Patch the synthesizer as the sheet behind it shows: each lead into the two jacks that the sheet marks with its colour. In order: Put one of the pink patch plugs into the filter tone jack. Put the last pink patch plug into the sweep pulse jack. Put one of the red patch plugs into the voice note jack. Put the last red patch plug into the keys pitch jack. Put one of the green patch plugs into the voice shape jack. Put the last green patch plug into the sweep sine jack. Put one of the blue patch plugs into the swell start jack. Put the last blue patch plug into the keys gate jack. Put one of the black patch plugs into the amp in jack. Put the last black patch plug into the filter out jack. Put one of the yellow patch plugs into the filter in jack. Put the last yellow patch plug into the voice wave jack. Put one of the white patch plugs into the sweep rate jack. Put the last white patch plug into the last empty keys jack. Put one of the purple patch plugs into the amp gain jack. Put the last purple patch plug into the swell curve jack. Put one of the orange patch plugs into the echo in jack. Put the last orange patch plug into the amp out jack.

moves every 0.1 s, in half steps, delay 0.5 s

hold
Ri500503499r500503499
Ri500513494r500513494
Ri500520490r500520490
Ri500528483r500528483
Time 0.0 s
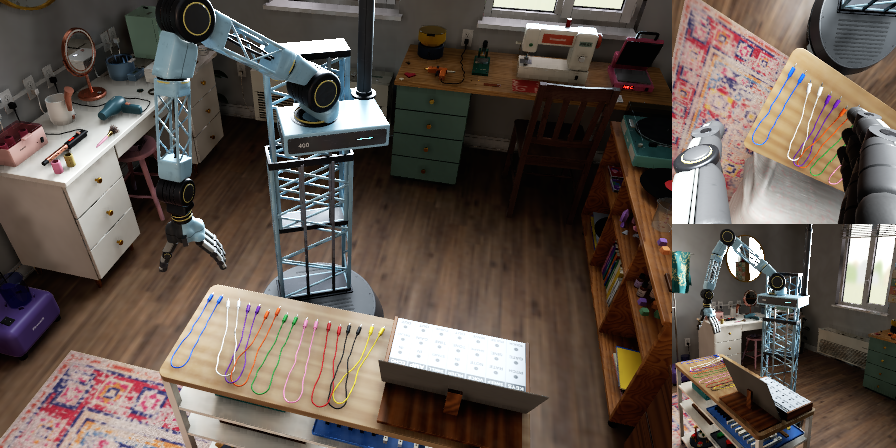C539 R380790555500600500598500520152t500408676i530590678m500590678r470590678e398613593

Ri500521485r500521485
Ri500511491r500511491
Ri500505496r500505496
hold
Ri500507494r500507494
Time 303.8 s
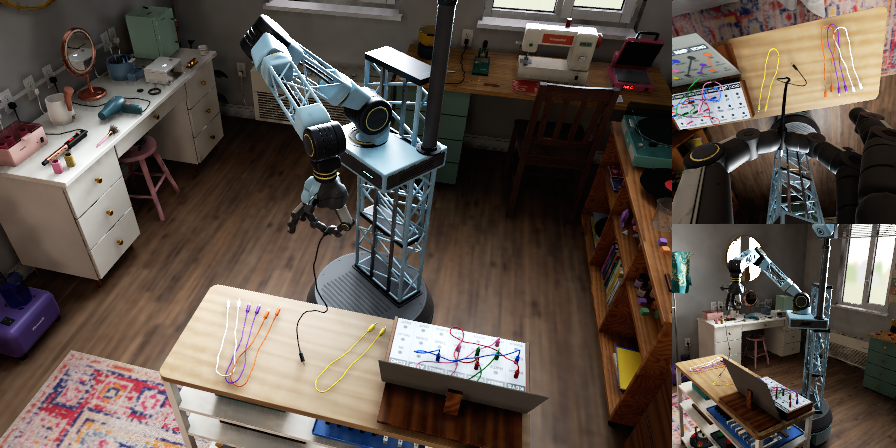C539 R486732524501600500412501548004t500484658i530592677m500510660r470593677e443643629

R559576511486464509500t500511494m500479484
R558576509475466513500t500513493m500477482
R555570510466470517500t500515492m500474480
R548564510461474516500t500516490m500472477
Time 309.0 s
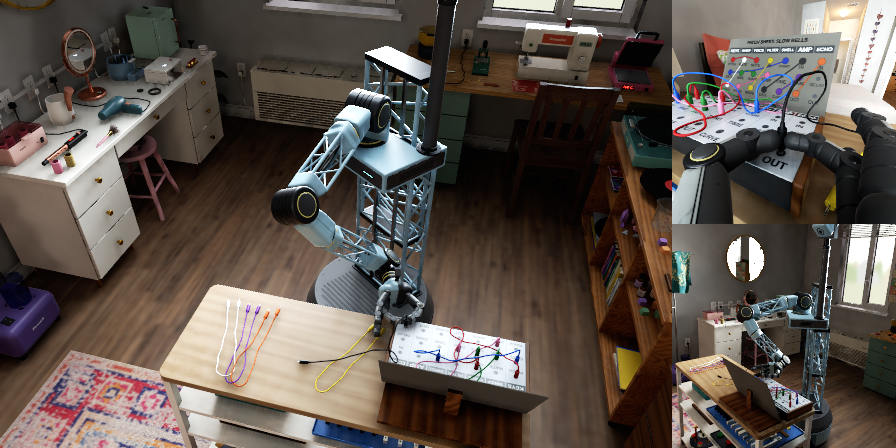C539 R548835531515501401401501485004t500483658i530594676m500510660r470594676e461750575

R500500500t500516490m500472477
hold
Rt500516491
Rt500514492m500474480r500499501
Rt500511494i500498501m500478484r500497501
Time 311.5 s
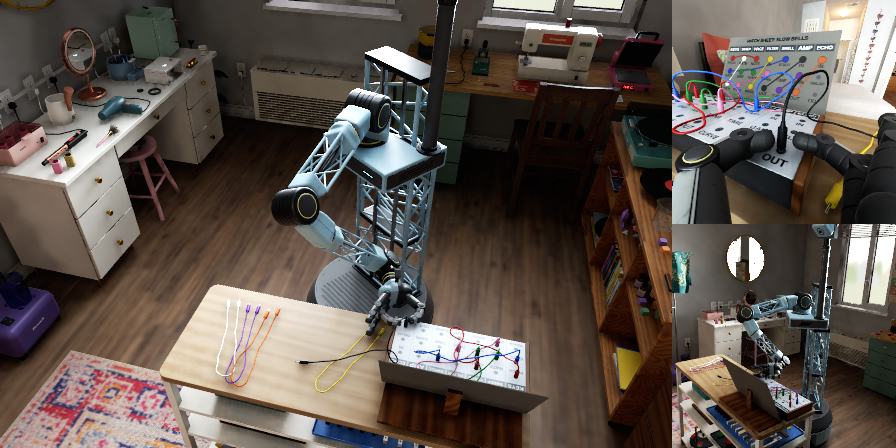C539 R548836531515501401401501485020t500477658i530622659m500521660r470620661e462751575

R499496498546502509500
R499496498548502508500
R501496497548502508500
R501496497548500508500
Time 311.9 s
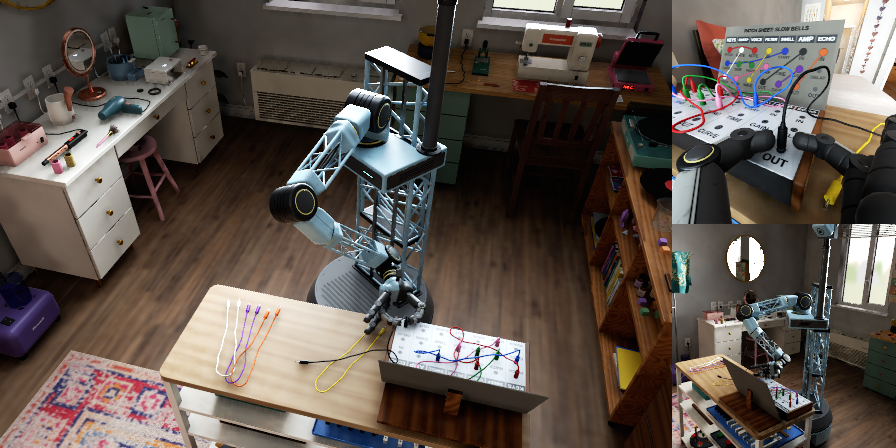C539 R548836531514512402401501486020t500477658i530624657m500521660r470621661e460748575

R502496499548500508500
R501496497548500508500
R501498497548500510500
R501496497546500509500
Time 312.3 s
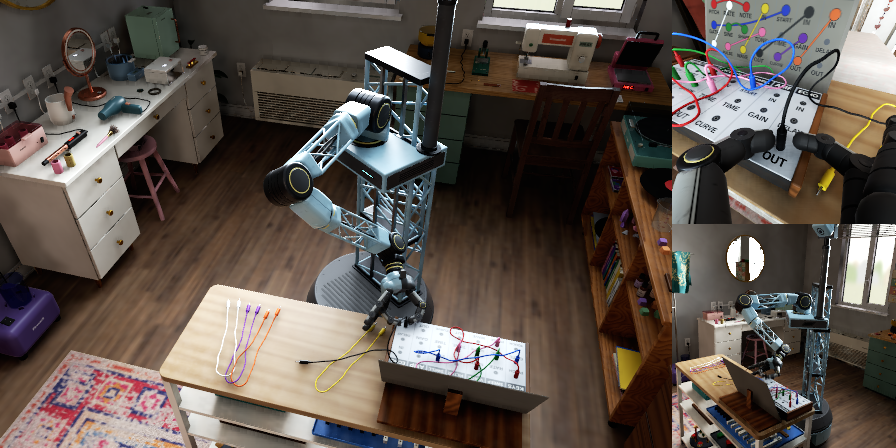C539 R547836530511547412401500488020t500477658i530625657m500521660r470623658e457725574

R501496497544502510500
R499496496541502509500
R501496496537500508500e586406497
R501498496534500507500
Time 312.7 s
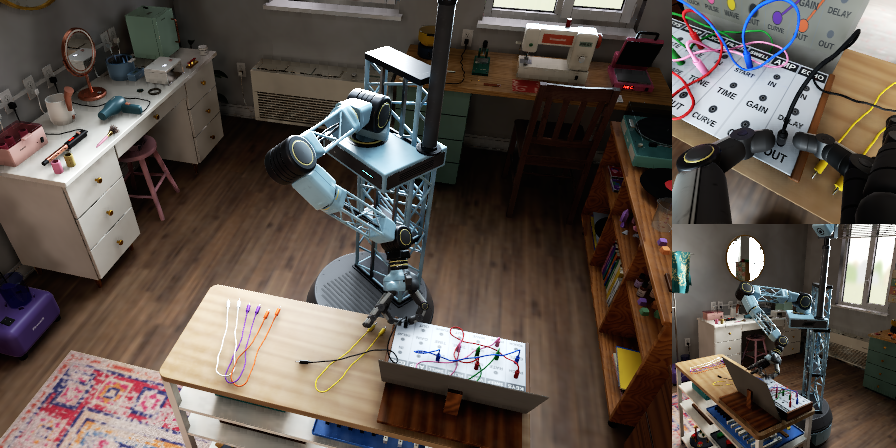C539 R548837531507571430401498488020t500477658i530625657m500521660r470623658e460708574

R501498496532500506500
R498498494528500507500e563456499
R496498495526500508500e537480497
R499498496528500507500e501510496
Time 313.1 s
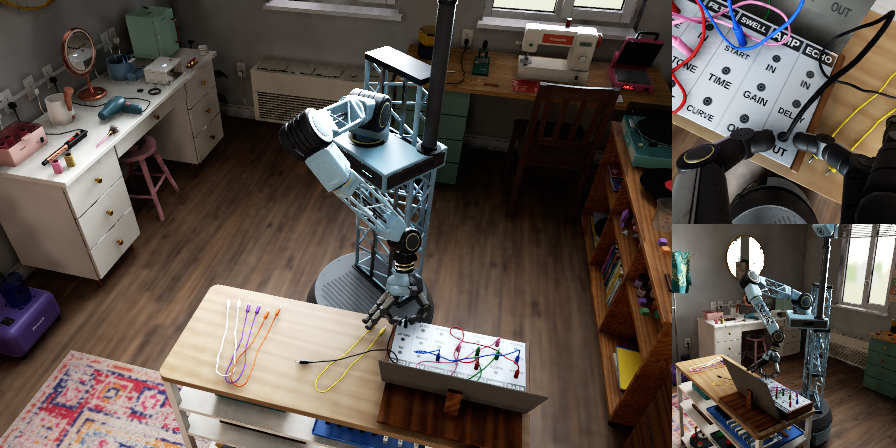C539 R548837531502590457401496488020t500477658i530625657m500521660r470623658e477682573

R499500496532500506500e468538492
R498500501532500506500e464550489
R501500502523500505500
R503500501513500502500
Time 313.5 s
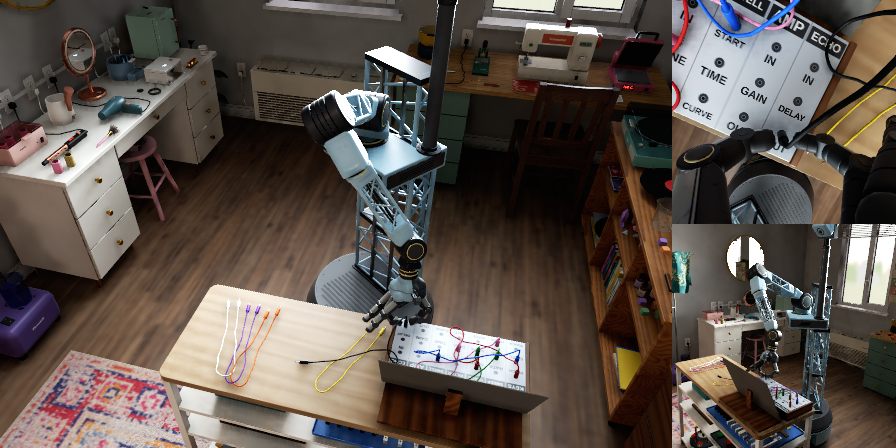C539 R548836531498597476401495487020t500477658i530625657m500521660r470623658e489673572

hold
R498500501
hold
hold
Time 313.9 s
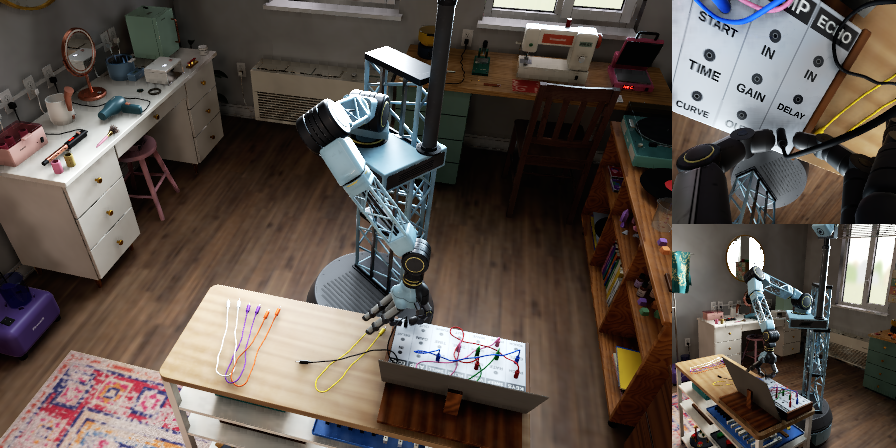C539 R548836531495600495401494486020t500477658i530625657m500521660r470623658e485679571

hold
R498500501
hold
R498500501t500502500m500498500
R498500501t500505500m500494500
